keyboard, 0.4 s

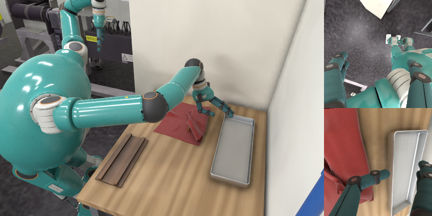R 215 653 808, 37 91 -16, 85 -40 -34, 60, tips 0 14 128, 12 91 138, -12 91 138. L -312 484 1187, -10 99 -2, 14 -1 -99, 126, tips 0 75 145, 12 -74 147, -12 -74 147. Base. Camera 1583, 1 60 80, 100 -1 0

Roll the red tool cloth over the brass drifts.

R> f14 x1
